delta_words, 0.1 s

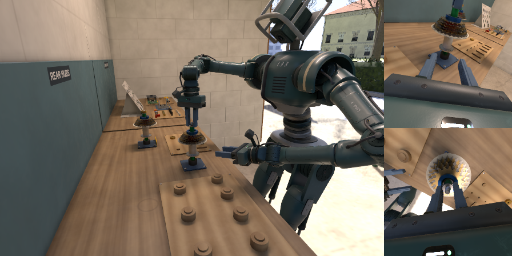R -6 267 910, 0 100 -5, -87 2 49, 23. L 113 359 822, -79 16 59, 60 0 80, 48. Base. Camera 453, -1 30 95, 100 2 0

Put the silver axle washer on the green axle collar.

R down 1 tipaway 0 close 22
